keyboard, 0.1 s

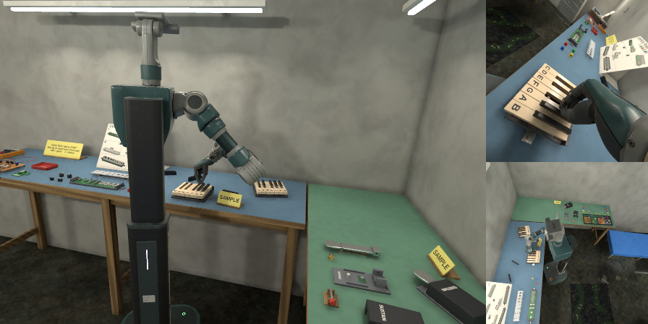R -192 517 1375, 0 100 -1, -98 0 22, 0, tips 15 44 124, 24 52 125, 6 50 125, -10 43 56, -22 42 51. Base. Camera 590, 1 28 96, 100 -5 0

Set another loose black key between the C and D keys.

> a2 r2 w15 e2 z13 thumb 0 -8 1 index 0 4 0 middle 0 6 0 little 0 -1 2
